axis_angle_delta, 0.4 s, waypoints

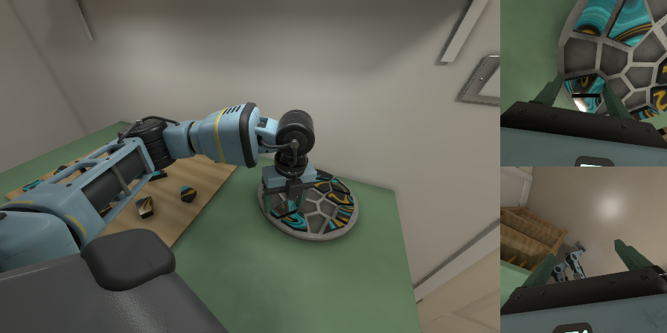R 307 -459 142, 0 0 -100, -50 -87 0, 110. L 511 200 40, 0 0 -100, 79 -62 0, 76. Base. Head 40 38. Camera 205 56 422, 60 51 -61, 64 -77 0

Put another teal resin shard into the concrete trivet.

left position: -1.0 1.5 3.1; rotation: -0.01 -0.01 -1.00 2.7; gripper: 6.4
base: 0.0 0.0 0.0
